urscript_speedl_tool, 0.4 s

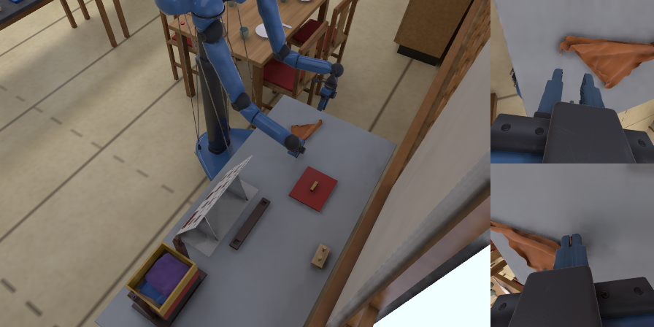R 286 1499 1143, 30 85 44, -46 53 -71, 2. L 428 1443 1404, -24 90 -35, -62 -42 -66, 27. Base. Camera 1531, 0 82 58, 100 0 0

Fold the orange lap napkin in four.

speedl(in_tool([0.000, 0.000, 0.000, 0.00, 0.00, 0.00]), a=5) # right
rq_move(255) # right
speedl(in_tool([-0.054, 0.090, -0.012, 0.30, -0.06, 0.37]), a=5) # left
rq_move(182) # left
set_base([0.000, 0.000, 0.000])
